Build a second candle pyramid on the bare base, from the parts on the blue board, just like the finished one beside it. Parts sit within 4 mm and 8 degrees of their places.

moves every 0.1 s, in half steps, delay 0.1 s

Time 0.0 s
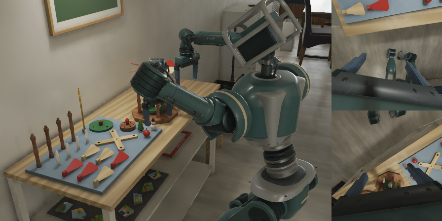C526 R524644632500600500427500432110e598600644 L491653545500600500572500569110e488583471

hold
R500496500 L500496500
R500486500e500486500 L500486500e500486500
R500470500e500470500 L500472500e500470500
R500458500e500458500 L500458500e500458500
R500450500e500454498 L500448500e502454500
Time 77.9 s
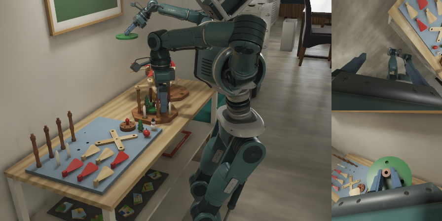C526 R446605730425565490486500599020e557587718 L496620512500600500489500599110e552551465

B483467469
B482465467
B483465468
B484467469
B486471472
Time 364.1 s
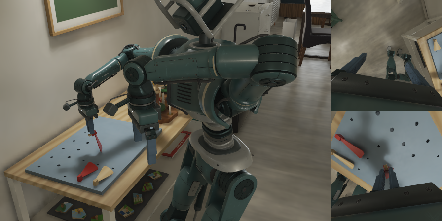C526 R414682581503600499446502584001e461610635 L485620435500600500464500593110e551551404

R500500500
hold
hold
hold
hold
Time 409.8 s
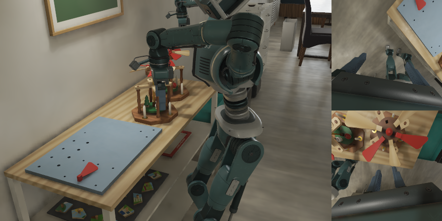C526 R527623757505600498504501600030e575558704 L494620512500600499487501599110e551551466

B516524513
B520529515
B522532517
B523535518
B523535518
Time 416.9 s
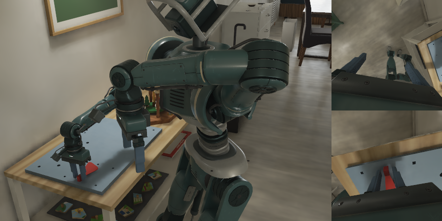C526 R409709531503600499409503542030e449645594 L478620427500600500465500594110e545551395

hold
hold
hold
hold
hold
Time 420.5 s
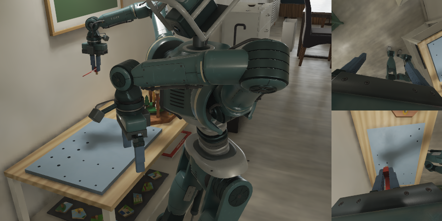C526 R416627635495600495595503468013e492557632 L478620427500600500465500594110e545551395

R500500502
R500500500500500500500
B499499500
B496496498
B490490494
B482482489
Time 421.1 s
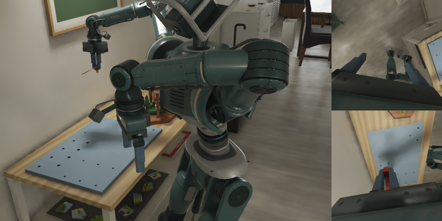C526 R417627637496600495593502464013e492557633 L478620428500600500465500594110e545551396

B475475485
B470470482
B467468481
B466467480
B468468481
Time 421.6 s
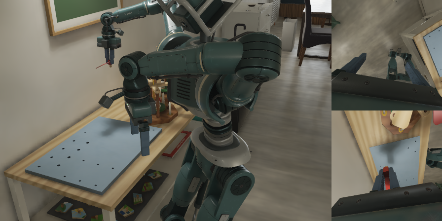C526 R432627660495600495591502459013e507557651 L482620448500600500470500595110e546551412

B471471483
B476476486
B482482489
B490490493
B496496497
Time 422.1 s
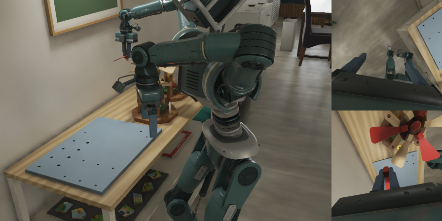C526 R449627684495600495588502453013e524557671 L487620469500600499476501597110e549551430

B497495497
B492489495
B486481490
B481474487
B478469484
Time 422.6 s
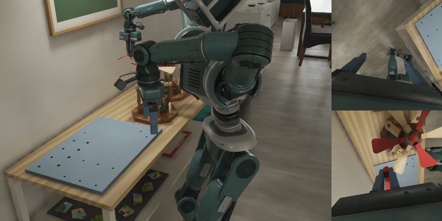C526 R454627691495600496588502452013e529557677 L488620476500600500478500597110e549551436

B476467483
B475466482
B475466483
B477468483
B480472485
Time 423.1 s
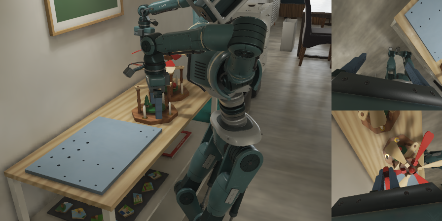C526 R472627717495600496584502446013e545557698 L492620500500600500484500599110e550551456

B483477488
B487482491
B493489494
hold
hold
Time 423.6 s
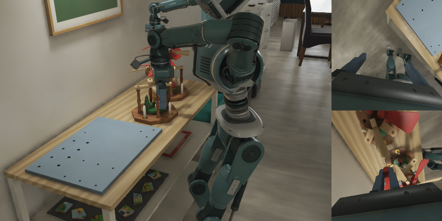C526 R485627734494600496582503443013e557557711 L495620516500600499488501599110e552551469

hold
hold
hold
hold
hold
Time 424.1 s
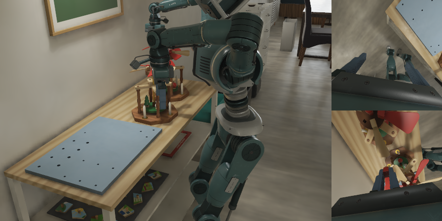C526 R484627733494600496582502443013e556557711 L495620515500600500488500599110e552551469

R507500519500516500500
R516502542500536500500
R522502562498552500500
R524502574500562502500
R526502579500568502500
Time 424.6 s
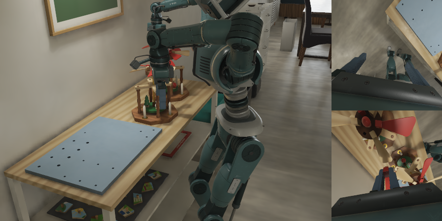C526 R487627741494600497567502426013e556556711 L495620515500600500488500599110e552551469

R529502581500570500500
R529506581500568500500
R526514577500566502500
R520534562500554502500
R516550544502538500500
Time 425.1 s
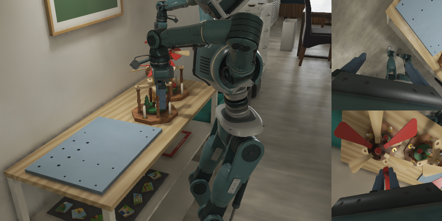C526 R494628762491600501511502401013e552558712 L495620515500600500488500599110e552551469

R509538523502518500500
R503514508
R500500500500500500500
hold
hold
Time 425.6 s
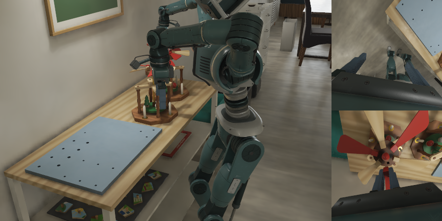C526 R496635768492600503494502400013e550562714 L495620515500600500488500599110e552551469

hold
hold
hold
R500500498
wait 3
R491482495
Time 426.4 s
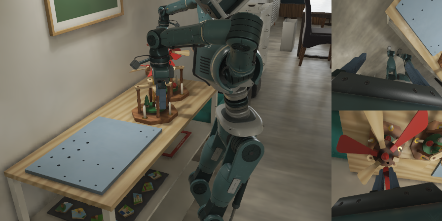C526 R496635768492600503494502400013e550562714 L495620515500600500488500599110e552551469

R485470494
R489496493
R496536497e501518510
R498552500
R498544500
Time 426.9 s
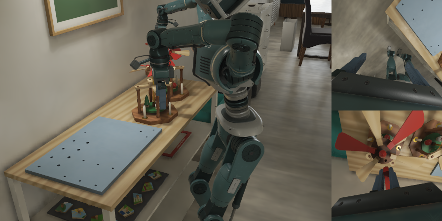C526 R494635766492600503494502400013e550562714 L495620515500600500488500599110e552551469

R500524498
hold
hold
R500500502
hold
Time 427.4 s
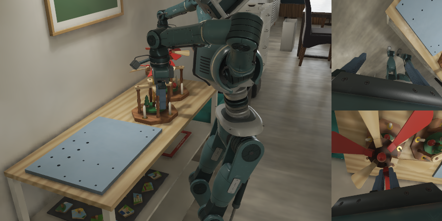C526 R493641766492600503494502400013e549564715 L495620515500600500488500599110e552551469

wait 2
R502498500
R506498501
R510500501
R512500500
R510500501
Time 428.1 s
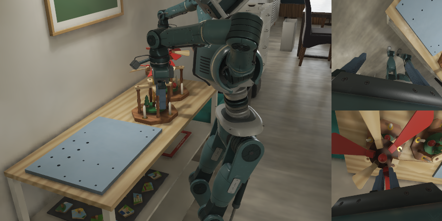C526 R495641767492600503494502400013e550564715 L495620515500600500488500599110e552551469

R504502499
R498506500
hold
R498506502
R498504500
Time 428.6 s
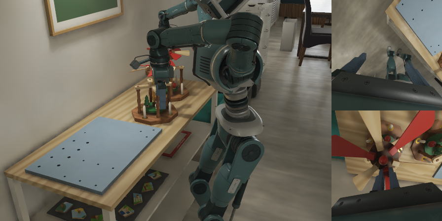C526 R495642767492600503494502400013e550564715 L495620515500600500488500599110e552551469

R498506500
R498504500
R500504500
R500504500
R500508500
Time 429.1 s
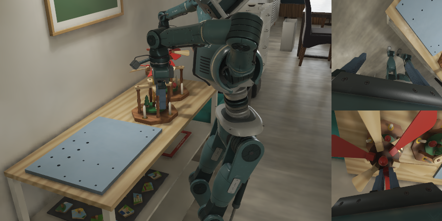C526 R495643767492600503494502400013e550565715 L495620515500600500488500599110e552551469

R500510500
R500512500
R500512500
R500510500
hold
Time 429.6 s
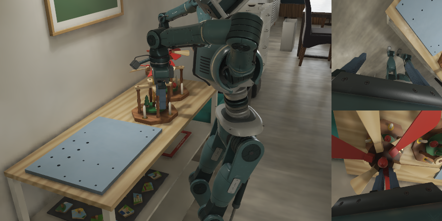C526 R495646767492600503494502400013e550566716 L495620515500600500488500599110e552551469

hold
R500504500500500500510
R500500500500500500506
R500478500
R500450500500500500540
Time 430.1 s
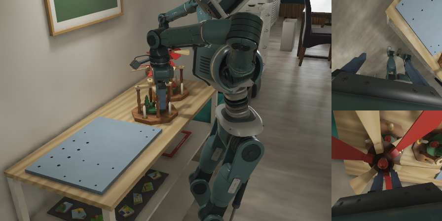C526 R495646767492600503494502400019e549566716 L495620515500600500488500599110e552551469

R502428500500500500540
R510416497500500500540
R531410494500500500537
R555410489
R579420484e566458463
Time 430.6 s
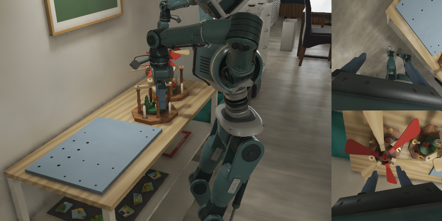C526 R500626766492600503494503400055e553558712 L495620515500600500488500599110e552551469

R590432480
R581450484
R561462488
R531480494
R510494499
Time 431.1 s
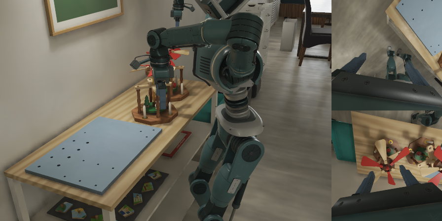C526 R519611762492600503494502400070e569548703 L495620515500600500488500599110e552551469

hold
hold
hold
hold
R500500500
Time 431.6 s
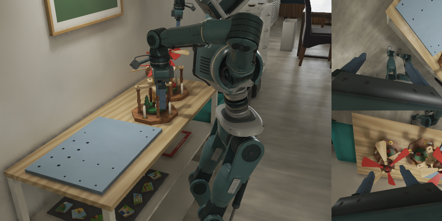C526 R519611762492600503494502400070e569548702 L495620515500600500488500599110e552551469

hold
hold
hold
hold
hold
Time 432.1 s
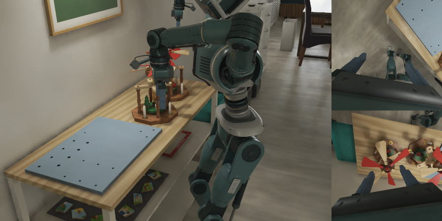C526 R519611762492600503494502400070e569548702 L495620515500600500488500599110e552551469

done
